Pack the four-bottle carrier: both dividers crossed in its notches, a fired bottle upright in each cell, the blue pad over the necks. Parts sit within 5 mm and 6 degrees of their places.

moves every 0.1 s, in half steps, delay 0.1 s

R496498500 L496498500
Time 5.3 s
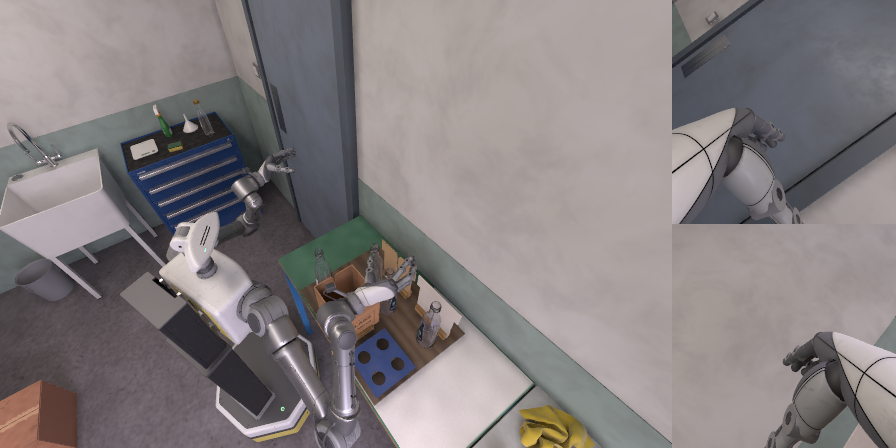C547 R522679378538499593589473463104t509490633i525612635m507613635r489613631e476754286 L436681514600493507507507401104t509510633i525388635m507387635r489387631e362768508

R496494500 L496494500
R496484500e500488500 L496486500e500488500
R496472498e498476500 L496474500e500476498
R496460498e500464500 L496460498e500464498
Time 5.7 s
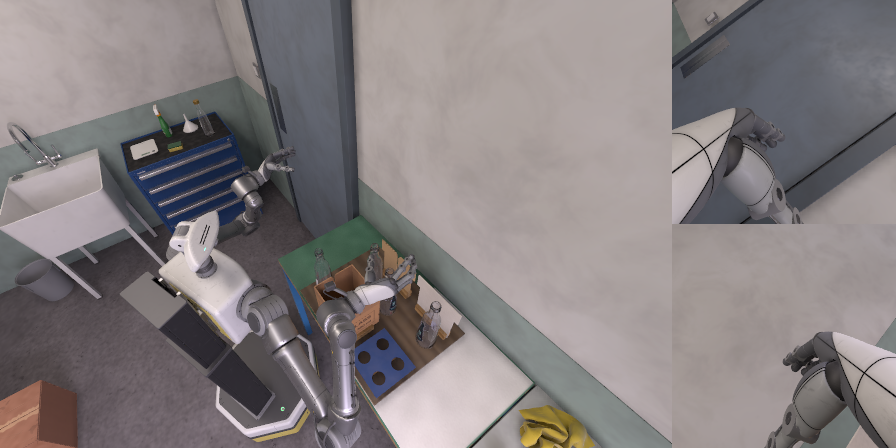C547 R522676378538499593589473463104t509490633i525612635m507613635r489613631e477752286 L436679515600493507507507401104t509510633i525388635m507387635r489387631e363766508

R496452500e504454500 L496452498e504454502
R496446500e508448500 L498446500e506450504
R498452500e504454500 L498452500e504454502
R498458500e500460500 L496458500e500460500
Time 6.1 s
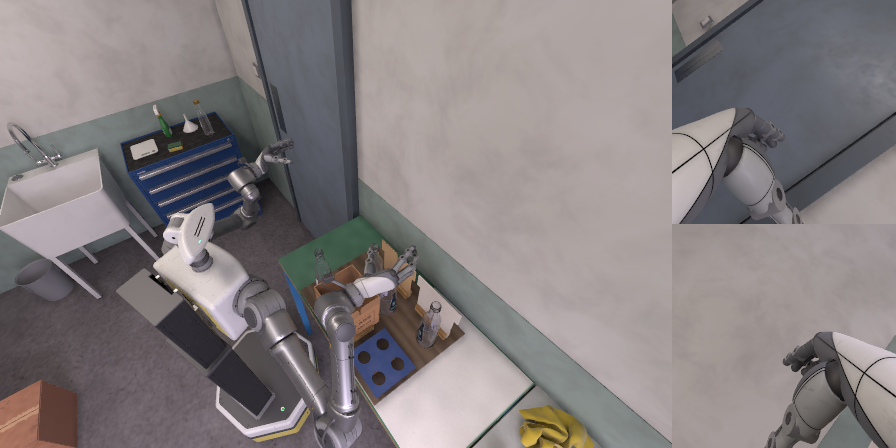C547 R522665378538499593589473463104t509490633i525612635m507613635r489613631e477740286 L436667514600493507507508401104t509510633i525388635m507387635r489387631e364754509

R496458498e500462500 L496460500e500462498
R496456498e500460500 L496458500e500462498
R496456500e500460500 L496458498e500460498
R496458500e500460500 L496458498e498460500
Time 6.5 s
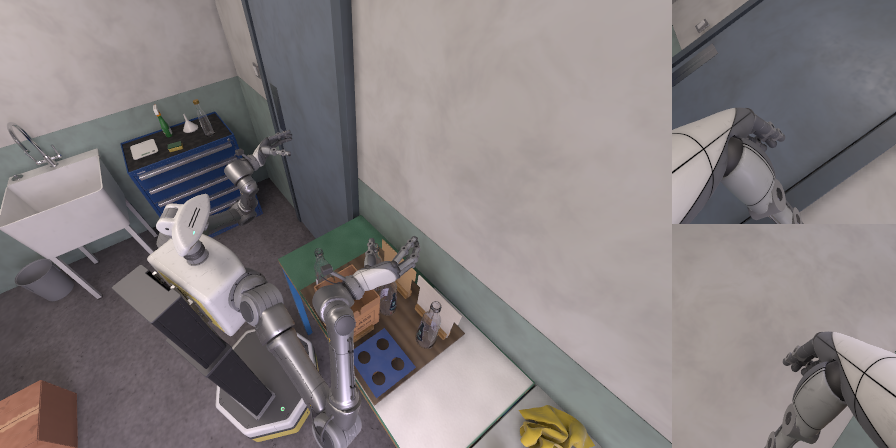C547 R522656378538499593589473463104t509490633i525612635m507613635r489613631e477731286 L436658514600493507507508401104t509510633i525388635m507387635r489387631e363745508

R496458500e500462500 L496458500e498462500
R496458498e500460500 L496458500e500460498
R496458498e500460500 L496458500e500460498
R496456500e500460500 L496458500e500460500
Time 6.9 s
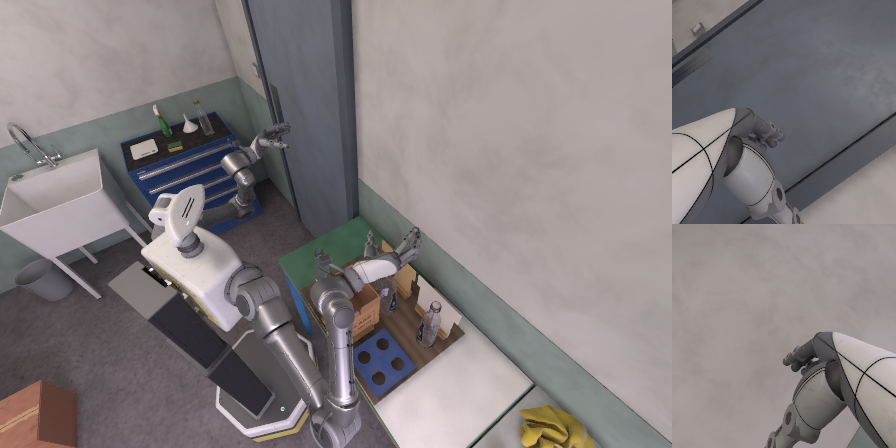C547 R522648378538499593589473463104t509490633i525612635m507613635r489613631e477724286 L436650514600493507507507401104t509510633i525388635m507387635r489387631e363738508

R496456500e502458500 L496458500e500460500
R496462500e498464500 L496462498e498464498
R496472500e492474500 L496472498e494472494
R496484498 L496484500e494486496
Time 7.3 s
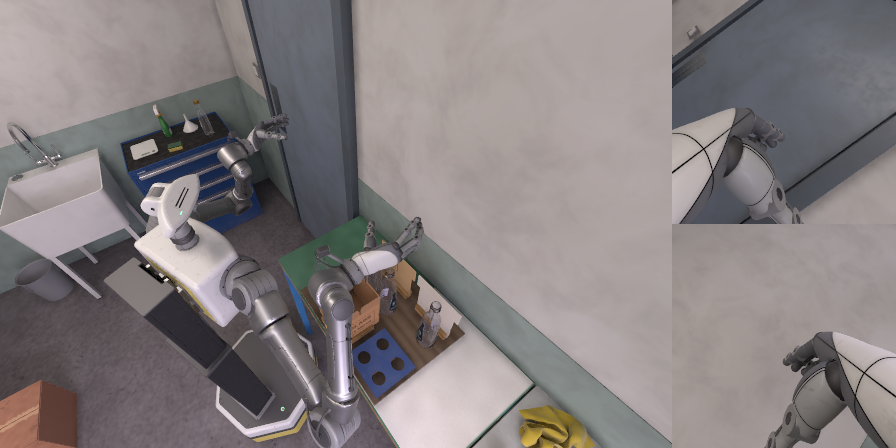C547 R522640378538499593589473463104t509490633i525612635m507613635r489613631e477715286 L436642514600493507508507401104t509510633i525388635m507387635r489387631e363729508

L496494500
hold
hold
hold
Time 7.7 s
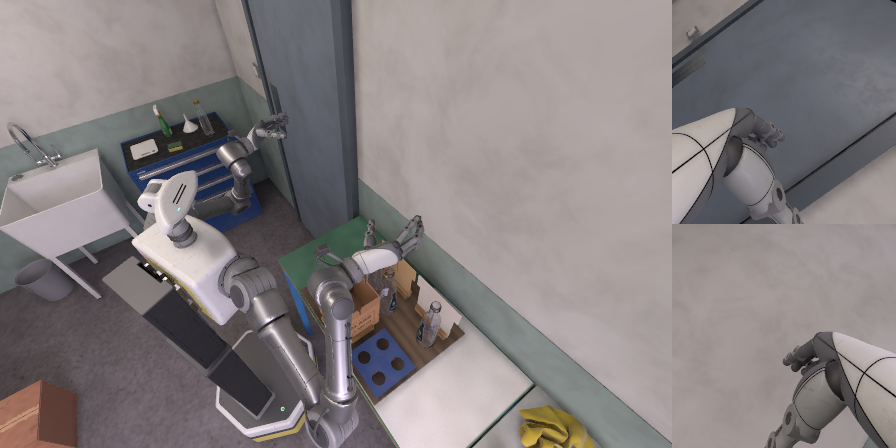C547 R522639378538499593589473463104t509490633i525612635m507613635r489613631e476714286 L436641514600493507507507401104t509510633i525388635m507387635r489387631e362728508

hold
B498496495
B493486484
B487472469
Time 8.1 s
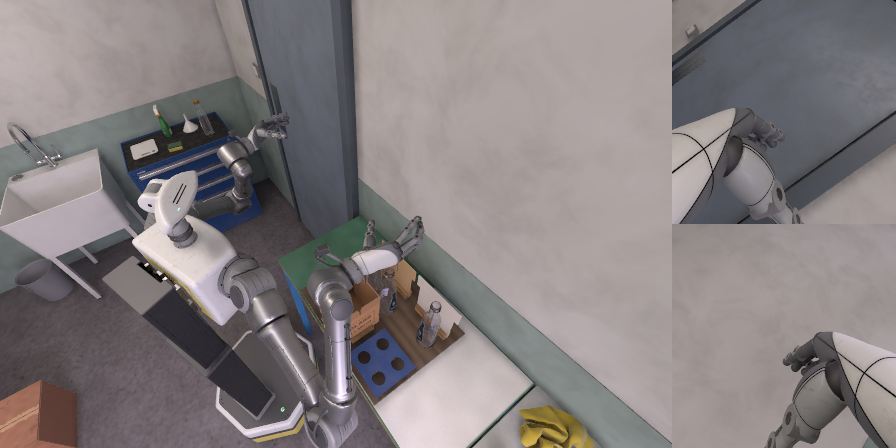C547 R522638374540499592588472462104t509490633i525612635m507613635r489613631e475714281 L439641512600493505505507400104t509510633i525388635m507387635r489387631e366727505

B481460456
B477452447
B475450443
B475451444
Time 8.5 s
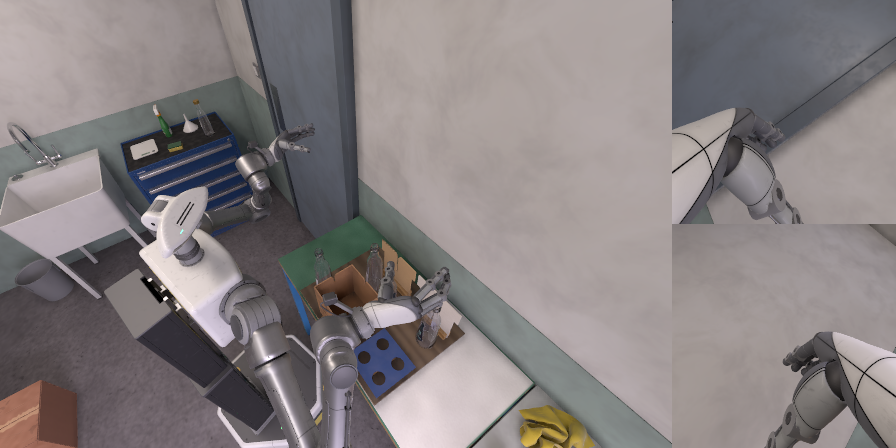C547 R531639328553499585581473448104t509490633i525612635m507613635r489613631e469714247 L470641477599493489490508401104t509510633i525388635m507387635r489387631e396727485

B478456450
B483465460
B489477474
B496490488
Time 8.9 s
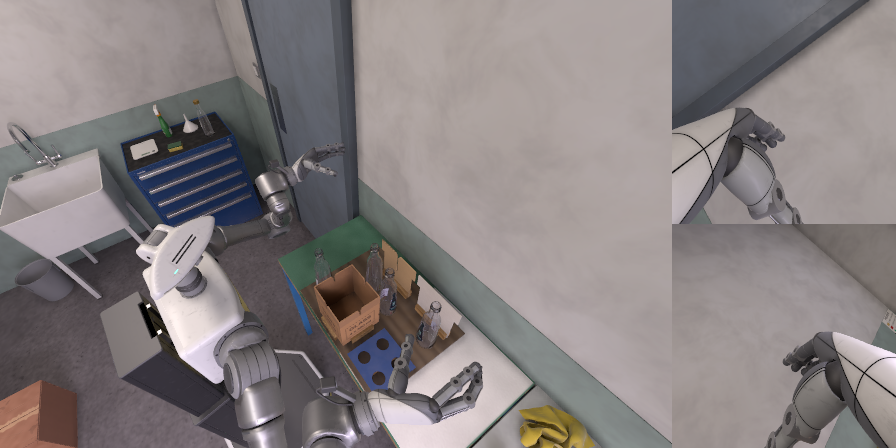C547 R531639292563499577574473439104t509490633i525612635m507613635r489613631e461713219 L489640448597493477478508403104t509510633i525388635m507387635r489387631e416728465

hold
hold
hold
hold
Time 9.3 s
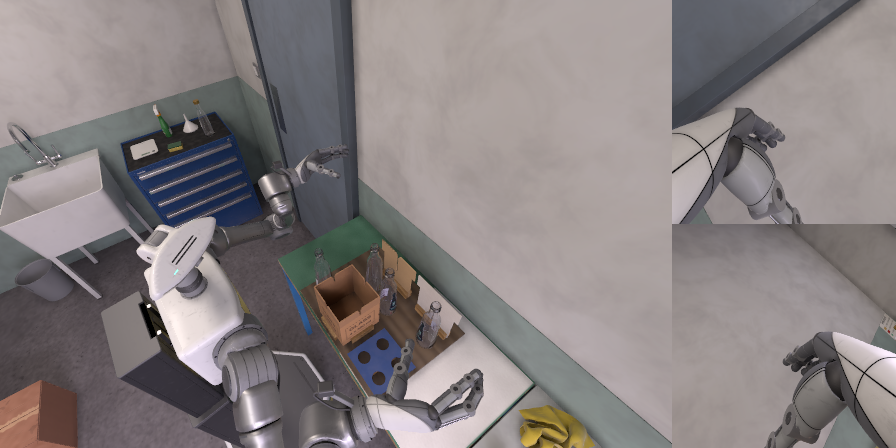C547 R530638294564499577574472439104t509490633i525612635m507613635r489613631e460713219 L489641450597493477478507403104t509510633i525388635m507387635r489387631e417728465

hold
hold
hold
hold
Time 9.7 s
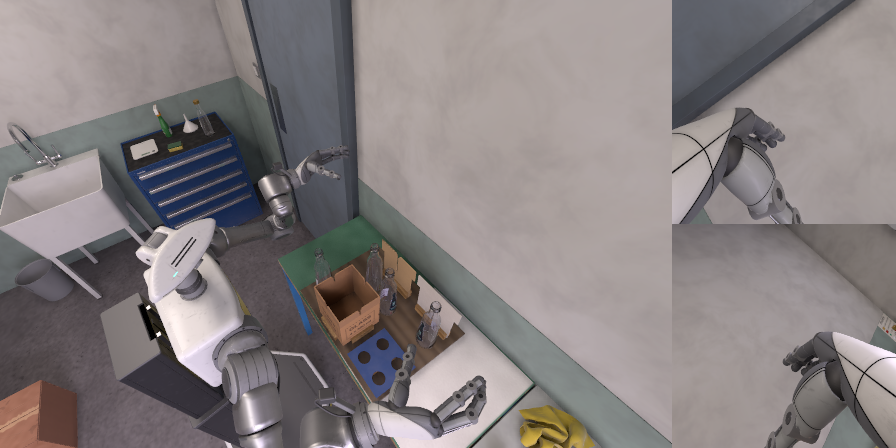C547 R531639292564499577574473438104t509490633i525612635m507613635r489613631e460714219 L490641448597493477477508403104t509510633i525388635m507387635r489387631e418727464

hold
E502500
E518503
E548507
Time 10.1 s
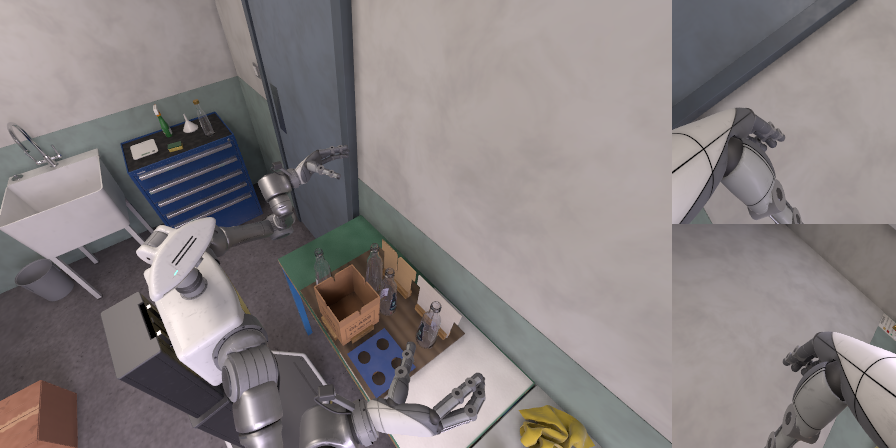C547 R531639293564499577574473439104t509490633i525612635m507613635r489613631e460714219 L490641449597493477478507403104t509510633i525388635m507387635r489387631e417727464

E582512
E607516
E616518
E606516
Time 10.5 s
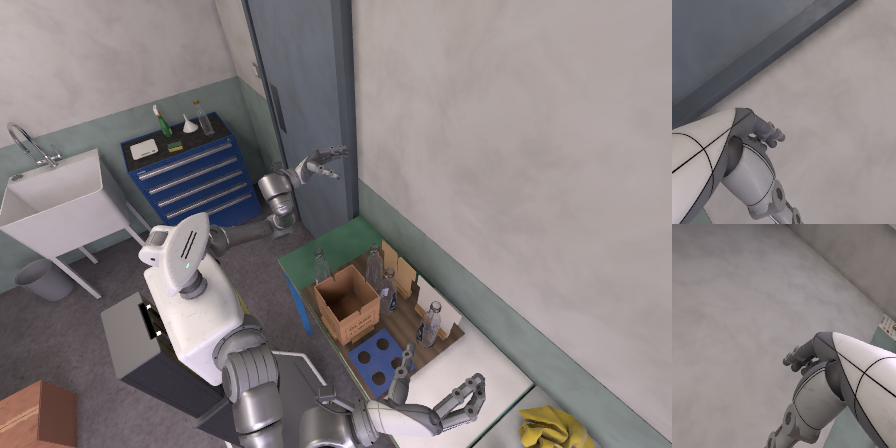C547 R531639293564499577574473439104t509490633i525612635m507613635r489613631e460714219 L490641449597493477478507403104t509510633i525388635m507387635r489387631e417727464

E578512
hold
hold
hold
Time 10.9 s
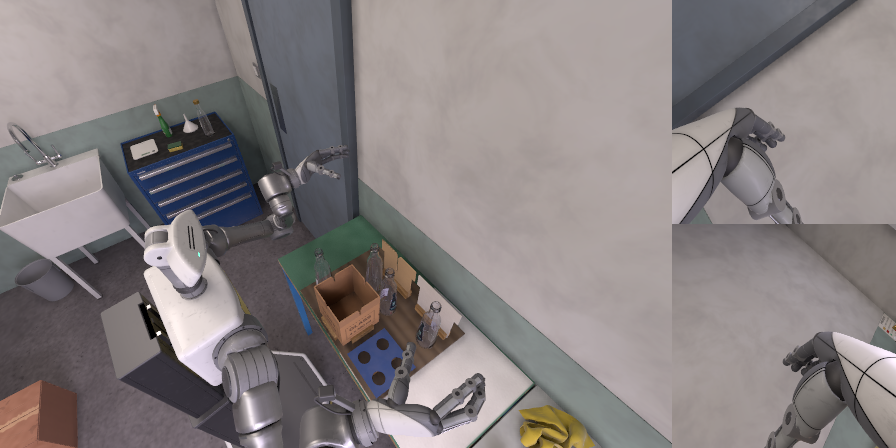C547 R531639293564499577574473439104t509490633i525612635m507613635r489613631e460714219 L490641449597493477478507403104t509510633i525388635m507387635r489387631e417727464

hold
hold
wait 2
L505512493504504506500t500497501i500503501m500503500r500503500
L517528486506506511500t501494501i500507501m500507500r500507500
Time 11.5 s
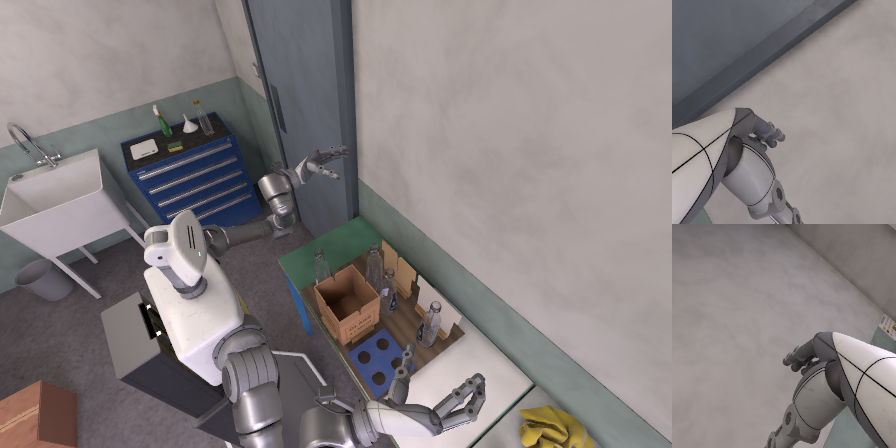C547 R531639293564499577574473439104t509490633i525612635m507613635r489613631e460714219 L490641448597494477477508403104t509510633i525388635m507387635r489387631e417727464

L523538482509508515500t501491500i500509500m500510500r500509500
L527542479511510516500t502490500i500510500m500510500r500510500
L529544478512512518500t502491499i500509499m500510500r500510500e485504509
L530546476512512518500t502491500i500510500m500511500r500511500e486500511
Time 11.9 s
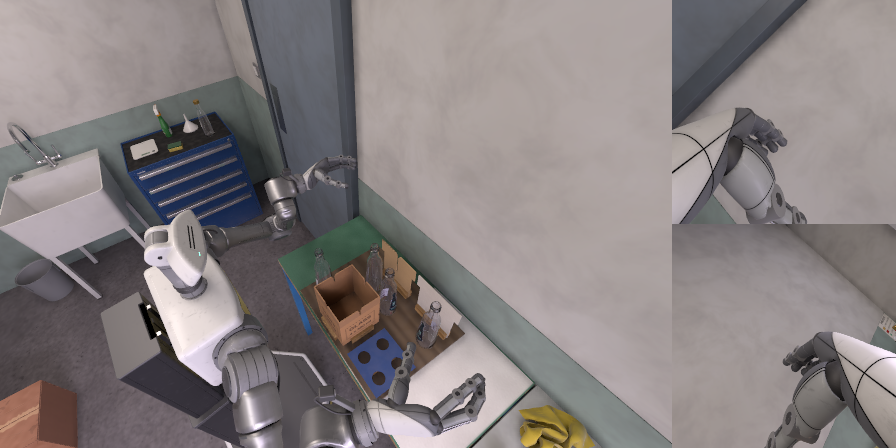C547 R531639293564499577574473439104t509490633i525612635m507613635r489613631e460714219 L497652443595509469468512406080t511497634i525401636m506400635r489400631e415729465

L530548476513512519500t502490500i500510500m500511500r500511500
L533550475513512521500t502489500i500510500m500511500r500511500
L531548474511514520500t502489500i500511500m500511500r500511500
L531548474511514520500t502489500i500511500m500511500r500511500
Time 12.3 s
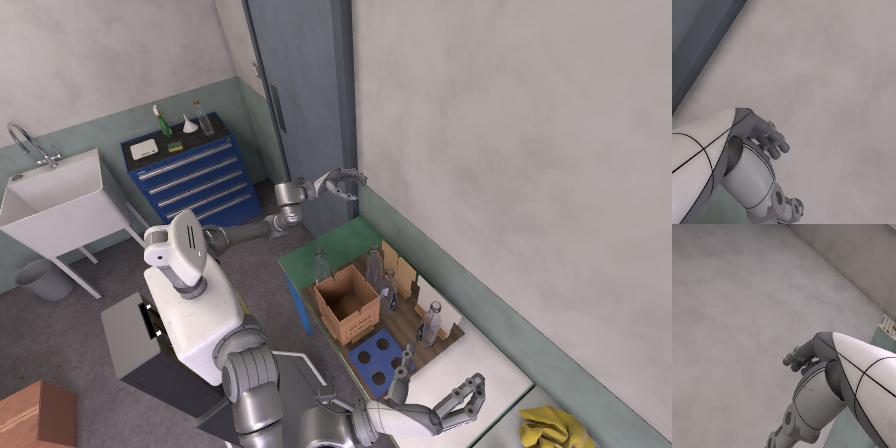C547 R531639293564499577574473439104t509490633i525612635m507613635r489613631e460714219 L504662438590524463459515410057t513486634i525412636m506413635r489412631e414729466

L533548475513512519500t501491501i500511500m500511500r500511500
L533546475513512519500t501491501i500511500m500511500r500511500e506486507
L533546475512512518500t501491500i500506500m500505500r500505500e506484507
L533548475511512520500t501496500i500505500m500505500r500505500
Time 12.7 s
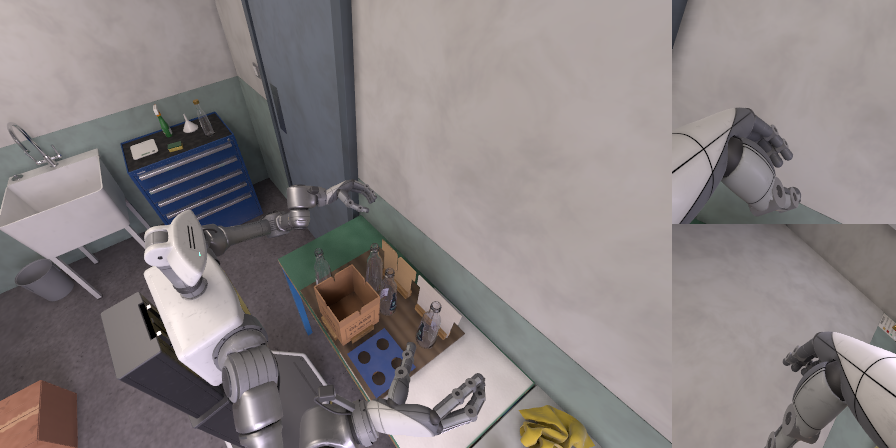C547 R531639293564499577574473439104t509490633i525612635m507613635r489613631e460714219 L512674432581540458448516416032t514475635i525427636m506427635r489426631e414728467

L533548475513512521500t501496500m500502500
L534548473513512519500t500495498i500504499m500503499r500502500
L534550473513512519500t500499500i500501500m500501500
L533548475512512518500t500499500
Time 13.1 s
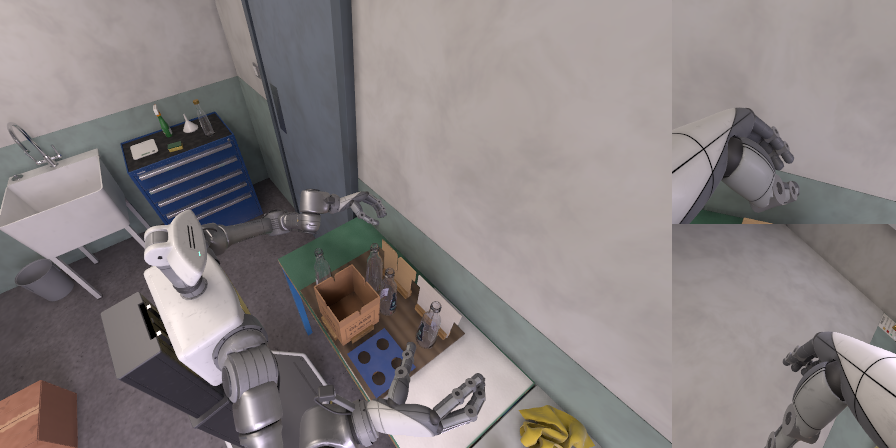C547 R531639293564499577574473439104t509490633i525612635m507613635r489613631e460714219 L521688425568558456437515424021t516468633i525431635m506430635r489429631e418724466

L534548473511512520500t500501501
L534548473513512521500
L534546473513512519500e525478493
L534548473512512518500e529476489
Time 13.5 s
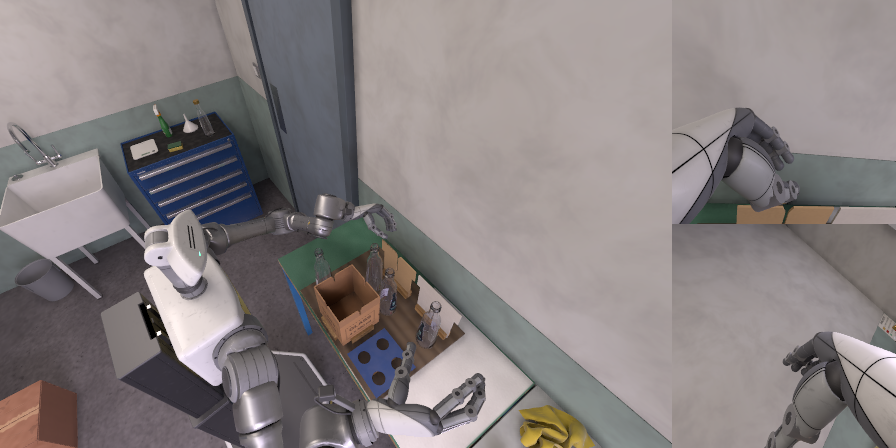C547 R531639293564499577574473438104t509490633i525612635m507613635r489613631e460713219 L527698420556570456429512430023t515469634i525430636m506430635r489429631e422721465

L534548473512512518500e531478485
L534550473512512518500e532478481
L534548473512510518500
L534546473512510518500
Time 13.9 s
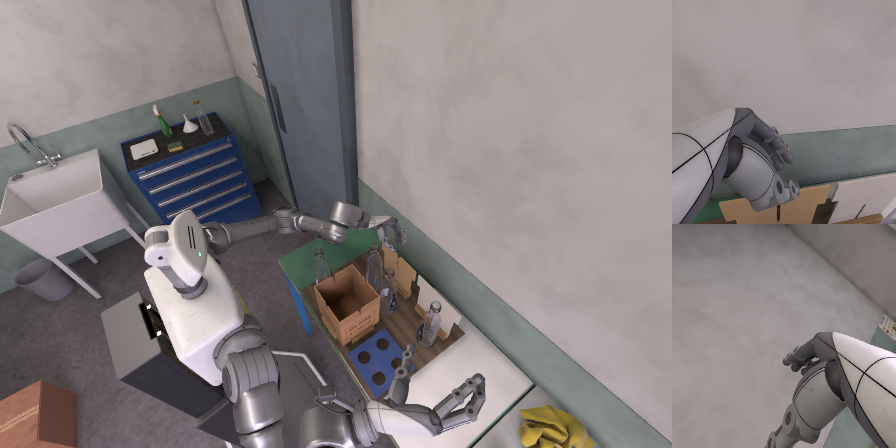C547 R531639293564499577574473438104t509490633i525612635m507613635r489613631e460713219 L536711413539582458421507439023t515469634i525430636m506430635r489429631e430715461

L531544474512510518500
L528540477511510516500
L523532482510508513500
L517524486507506510500
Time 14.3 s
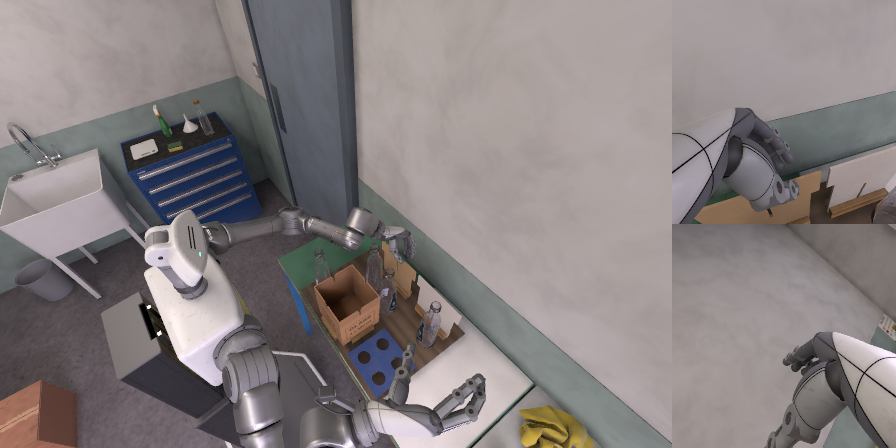C547 R531639293564499577574473438104t509490633i525612635m507613635r489613631e460713219 L542720409526589463417501445023t515469634i525430636m506430635r489429631e435712456

L508512492505504504500
hold
hold
hold
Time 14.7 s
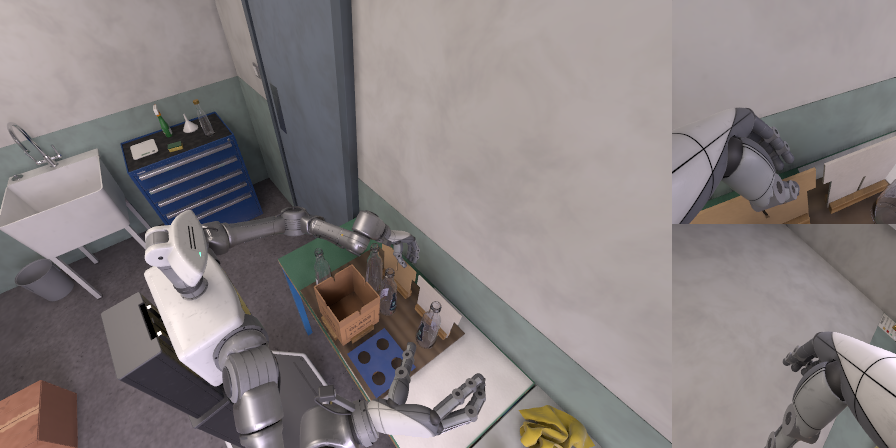C547 R531639293564499577574473439104t509490633i525612635m507613635r489613631e460713219 L544723407522591465415500447023t515469634i525430636m506430635r489429631e438710454

hold
hold
L496496500
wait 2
L496498500
